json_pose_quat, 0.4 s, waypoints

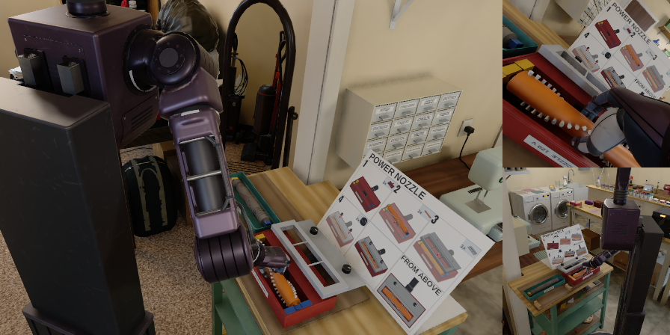R 211 -320 50, 14 -9 -99, 70 -70 16, 29, tips 12 19 105, 19 61 106, 6 61 105, -9 36 47, -18 35 43. Base. Camera -481 -496 854, 78 29 -56, 37 -93 4
{"arm": {"position": [0.211, -0.320, 0.050], "rotation": [0.068, 0.921, 0.382, 0.046], "gripper": 0.029, "thumb": [0.012, 0.019, 0.105], "index": [0.019, 0.061, 0.106], "middle": [0.006, 0.061, 0.105], "ring": [-0.009, 0.036, 0.047], "little": [-0.018, 0.035, 0.043]}, "base": [0.000, 0.000, 0.000]}

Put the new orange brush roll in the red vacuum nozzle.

{"arm": {"position": [0.211, -0.320, 0.053], "rotation": [0.068, 0.921, 0.381, 0.045], "gripper": 0.043, "thumb": [0.013, 0.011, 0.105], "index": [0.020, 0.065, 0.106], "middle": [0.005, 0.069, 0.105], "ring": [-0.009, 0.034, 0.052], "little": [-0.017, 0.033, 0.047]}}
